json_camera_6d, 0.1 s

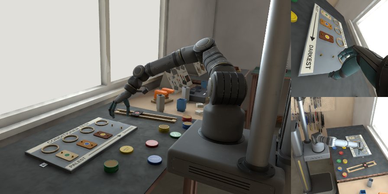R -117 84 1100, -2 96 28, -93 8 -37, 56, tips 12 5 105, 18 73 105, 3 74 105. Base. Camera 453, 2 -96 -28
{"arm": {"position": [-0.117, 0.084, 1.100], "rotation": [0.375, 0.267, -0.888, -0.927, 0.085, -0.366], "gripper": 0.056, "thumb": [0.012, 0.005, 0.105], "index": [0.018, 0.073, 0.105], "middle": [0.003, 0.074, 0.105]}, "base": [0.000, 0.000, 0.000]}

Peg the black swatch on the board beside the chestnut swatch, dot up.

{"arm": {"position": [-0.096, 0.072, 1.138], "rotation": [0.174, 0.279, -0.944, -0.984, 0.027, -0.174], "gripper": 0.056, "thumb": [0.013, 0.005, 0.105], "index": [0.018, 0.074, 0.105], "middle": [0.003, 0.074, 0.105]}, "base": [0.000, 0.000, 0.000]}
